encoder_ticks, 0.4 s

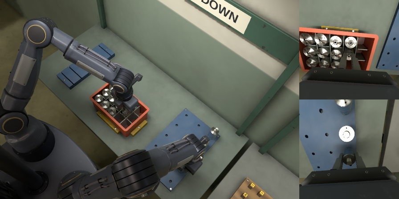R joints 11 22 -11 106 -20 46 -8, 410 -364 58, 0 0 -100, 0 -100 0, 35. L joints -12 48 34 95 -45 66 67, 418 -34 92, 0 0 -100, 0 -100 0, 14. Torso joints 510. Base. Camera 79 -458 1138, 37 32 -87, 69 -72 3
2176,2298,1920,3258,1820,2574,1955,35,1911,2591,2439,3133,1538,2796,2812,14,510,0,0,2048

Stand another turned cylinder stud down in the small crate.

2210,2252,1951,3218,1902,2668,1875,0,1947,2547,2476,3139,1582,2784,2774,14,510,0,0,2048
